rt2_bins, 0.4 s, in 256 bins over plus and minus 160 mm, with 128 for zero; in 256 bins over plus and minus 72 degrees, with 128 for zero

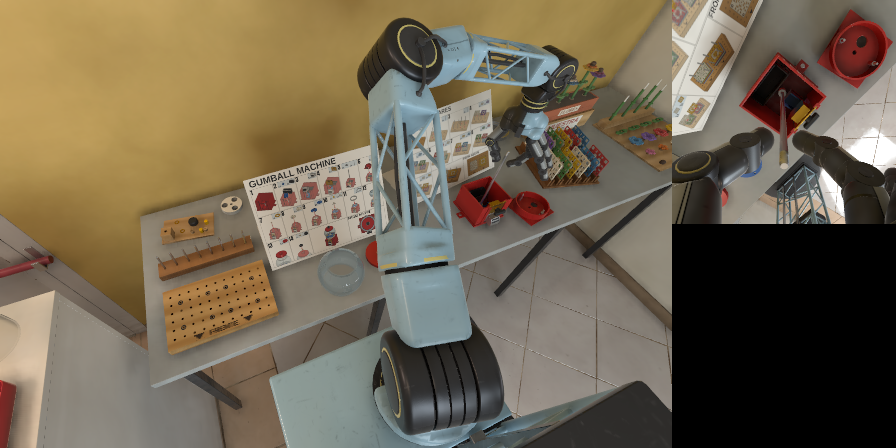R 520 -592 243, -2 0 -100, -81 -59 2, 18, tips 0 -22 175, 30 118 162, 0 19 178, -30 117 163. Base. Camera 9 175 920, 56 -23 -80, -38 -93 0

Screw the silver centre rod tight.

0 128 128 141 129 126 195 226 128 128 128 128 129 127 128 128 128 128 131 126 128 128 128
